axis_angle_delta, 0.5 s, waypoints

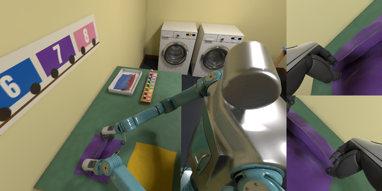R 640 -85 19, 23 -1 -97, 97 -5 23, 14, tips 15 32 125, 21 61 126, 4 60 126. L 665 106 19, 23 -1 -97, -97 4 -23, 11, tips 15 -34 124, 21 -60 126, 4 -60 125. Base. Camera 351 372 818, 10 -74 -66, -99 -14 1

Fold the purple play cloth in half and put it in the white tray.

right position: -0.2 0.0 -0.2; gripper: 0.0; thumb: 0.0 1.2 -0.1; index: 0.0 -1.1 -0.1; middle: 0.0 -1.1 -0.1
left position: -0.5 0.1 -0.1; gripper: 0.0; thumb: 0.0 -0.8 0.0; index: 0.0 1.1 -0.1; middle: 0.0 0.9 0.0
